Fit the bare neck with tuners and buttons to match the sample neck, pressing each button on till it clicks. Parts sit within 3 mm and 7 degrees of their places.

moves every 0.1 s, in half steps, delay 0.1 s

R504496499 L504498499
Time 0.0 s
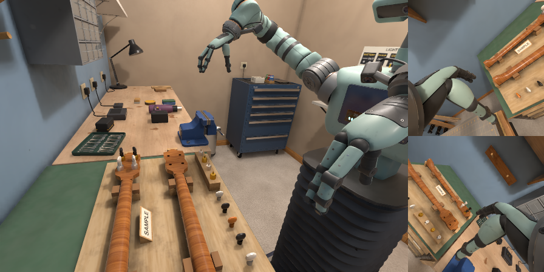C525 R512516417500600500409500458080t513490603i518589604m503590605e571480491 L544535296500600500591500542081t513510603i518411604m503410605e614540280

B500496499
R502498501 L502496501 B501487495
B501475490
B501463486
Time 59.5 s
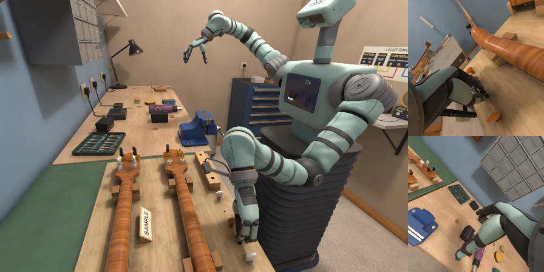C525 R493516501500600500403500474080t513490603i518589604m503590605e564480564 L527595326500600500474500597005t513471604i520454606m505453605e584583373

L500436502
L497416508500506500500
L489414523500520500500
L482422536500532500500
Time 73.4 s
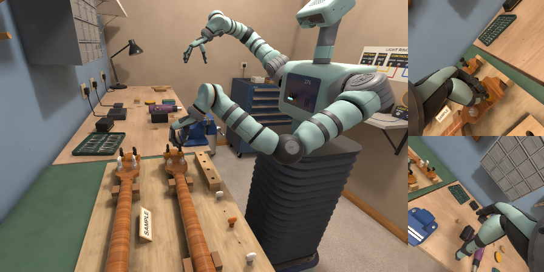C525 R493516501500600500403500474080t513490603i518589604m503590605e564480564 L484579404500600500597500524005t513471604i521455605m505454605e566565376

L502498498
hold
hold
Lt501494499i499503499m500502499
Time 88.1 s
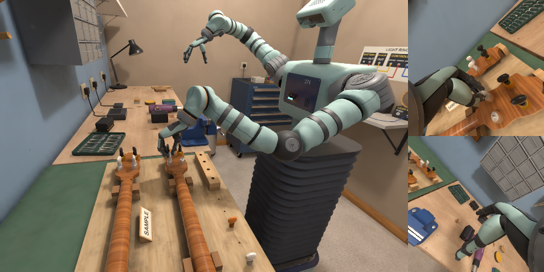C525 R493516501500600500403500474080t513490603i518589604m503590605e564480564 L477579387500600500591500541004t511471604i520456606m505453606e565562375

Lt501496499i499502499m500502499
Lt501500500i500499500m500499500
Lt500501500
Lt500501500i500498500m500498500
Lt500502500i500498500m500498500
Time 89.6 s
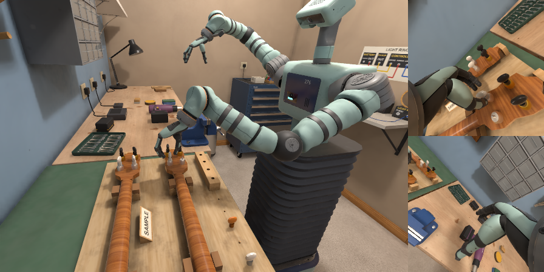C525 R493516501500600500403500474080t513490603i518589604m503590605e564480564 L477579387500600500591500540028t512481605i520440606m505441606e565562375

L513452487t500498500i500502500m500503500e493482489
L525456471500498500500t500497499i500502499m500502499
L542470446500490500500t500501500i500499500m500501500
L556486426500480500500
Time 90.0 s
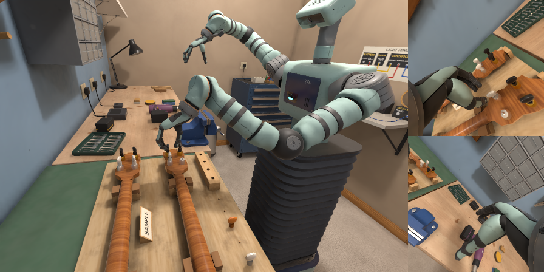C525 R493516502500600500403500474080t513490603i518589604m503590605e564480564 L479570384499600500591501541021t513477604i520444605m505443605e564559373

L561496416500464498500
L564500414500450498500
L563506418500444500500
L563510418498442498500
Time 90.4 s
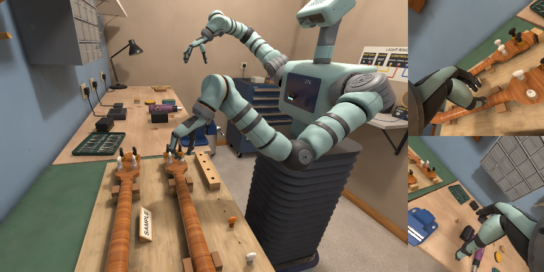C525 R493516501500600500403500474080t513490603i518589604m503590605e564480564 L492569367499600501578500563022t513478604i520443605m505444605e571566368

L563512418498442498500e518526504
L563516418498442498500e518522504
L563518418498442498500e515520506
L563518418498442500500
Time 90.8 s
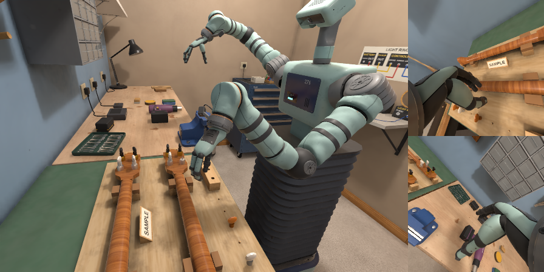C525 R493516501500600500403500474080t513490603i518589604m503590605e564480564 L505572349499600501544500590022t513478604i520443605m505444605e575573369

L563518418498442500500
L561520420500442498500
L561520422500444498500
L559516424498450498500e500500502
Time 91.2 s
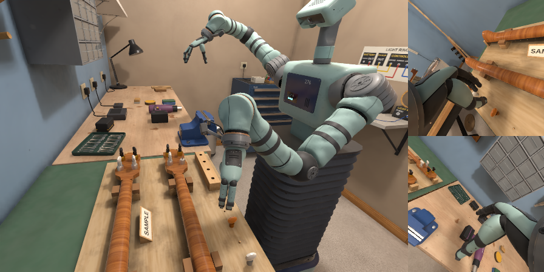C525 R493516501500600500403500474080t513490603i518589604m503590605e564480564 L518576331499600501502499600022t513478604i520443605m505444605e578576370

L549514435498464498500e502500498
L540512450498478500500e507502493
L528506467498490500500
L516502482
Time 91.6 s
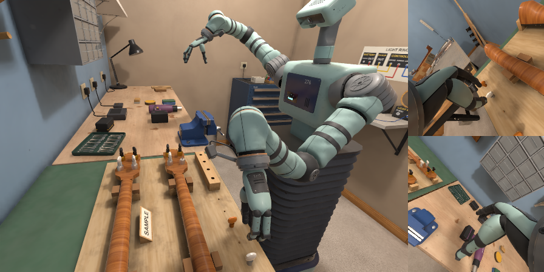C525 R493516501500600500403500474080t513490603i518589604m503590605e564480564 L529580317500600501475499597022t513478604i520443605m505444605e578576370

L509500491
hold
L502498498
hold
hold
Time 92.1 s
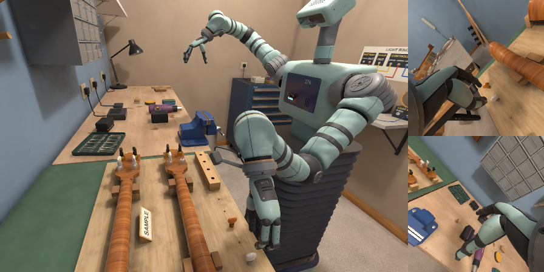C525 R493516501500600500403500474080t513490603i518589604m503590605e564480564 L531581315500600500474500596022t513478604i520443605m505444605e580577368

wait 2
L502510500
L502526498
L502536498
L502542500
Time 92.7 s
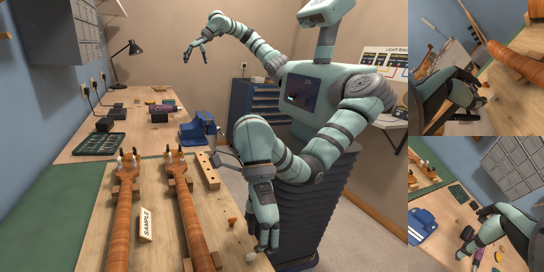C525 R493516501500600500403500474080t513490603i518589604m503590605e564480564 L531584314500600500474500596022t513478604i520443605m505444605e581578368

L502540500
L502532500
L502522500
L502512500
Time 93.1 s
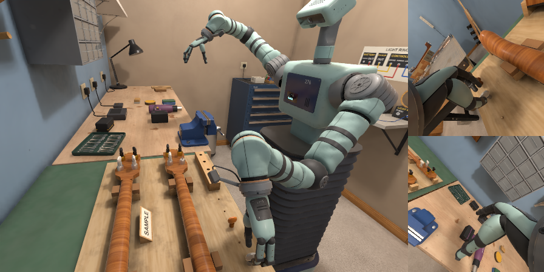C525 R493516501500600500403500474080t513490603i518589604m503590605e564480564 L531593314500600500474500596022t513478604i520443605m505444605e585581368

L502504500
hold
hold
Lt500498500i500503500m500503500
Lt500496500i500505500m500505500
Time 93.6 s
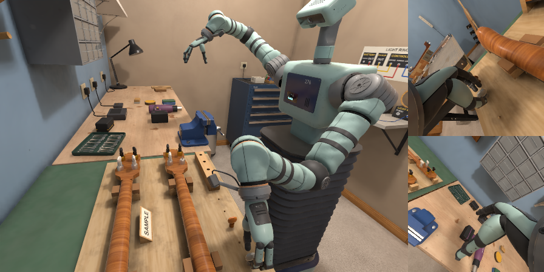C525 R493516501500600500403500474080t513490603i518589604m503590605e564480564 L531595314500600500474500596022t513478604i520443605m505444605e586581368

Li500505500m500505500
Lt500497500i500505500m500505500
Lt500497500i500505500m500505500
Lt500497500i500505500m500505500
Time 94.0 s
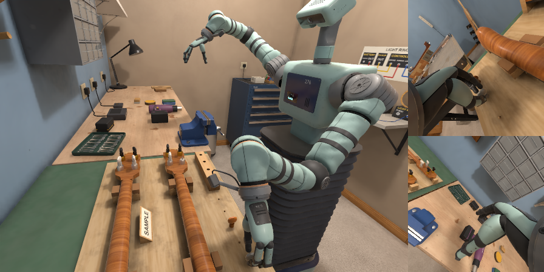C525 R493516501500600500403500474080t513490603i518589604m503590605e564480564 L531595314500600500474500596013t513474604i520449605m505449605e586581368

Lt500497501i500506500m500505500
Lt500497501i500506500m500505500
Lt500499499i500501499m500501499
Lt500494497i499502498m500502498
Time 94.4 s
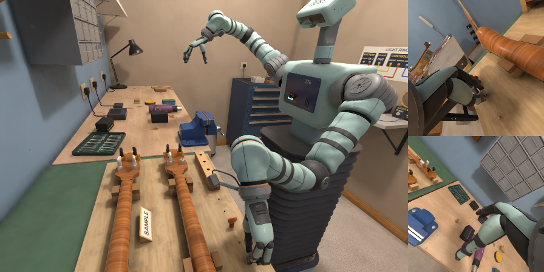C525 R493516501500600500403500474080t513490603i518589604m503590605e564480564 L531594314500600500474500596006t513473605i520454606m505454606e586581368

Lt501490496i499504497m500503497
Li499504498
L502494500
L502480500m499504499
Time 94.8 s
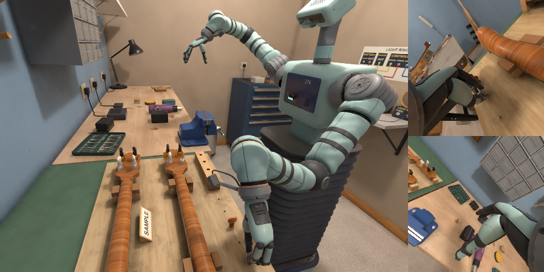C525 R493516501500600500403500474080t513490603i518589604m503590605e564480564 L530595314500600500474500596005t513471604i520454605m506454605e586581368

L502460500
L500436502500502500500e474478499
L497416508500506500500e466472502
L490414521500518500500e462474514
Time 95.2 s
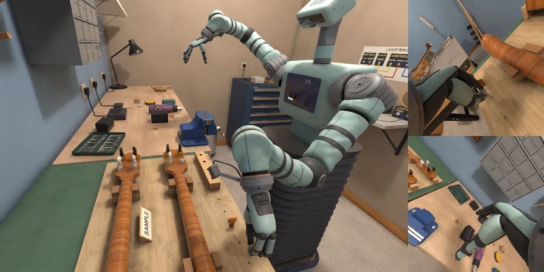C525 R493516501500600500403500474080t513490603i518589604m503590605e564480564 L530587315500600500474500597005t513471604i520454605m505455605e582579368

L482422536500532500500e465478522
L472442553500542500500
L462464568500548500500
L455482582500554500500
